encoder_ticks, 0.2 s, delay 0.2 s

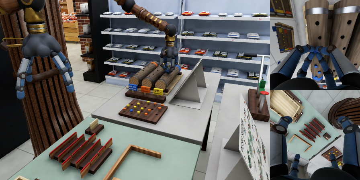R joints 91 60 -102 125 59 -97 -55, 474 -421 339, 0 0 -100, 0 100 0, 195, tips 0 -110 179, 109 0 179, 0 109 179, -109 0 179. L joints 72 56 -106 80 58 -71 65, 609 489 124, 0 0 -100, -68 -73 0, 13, tips 0 16 179, 16 0 179, 0 -16 179, -17 0 179. Torso joints 642. Base. Camera 1100 -882 621, -45 79 -41, 87 48 -2
3088,2736,883,3469,2718,940,1419,195,0,-110,179,109,0,179,0,109,179,-109,0,179,2868,2690,839,2962,2703,1240,2793,13,0,16,179,16,0,179,0,-16,179,-17,0,179,642,0,0,2048

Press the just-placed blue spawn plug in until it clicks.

3088,2736,883,3468,2718,940,1418,195,0,-110,179,109,0,179,0,109,179,-109,0,179,2872,2703,838,2979,2712,1231,2801,0,0,10,177,7,0,175,0,-7,175,-8,0,176,642,0,0,2048
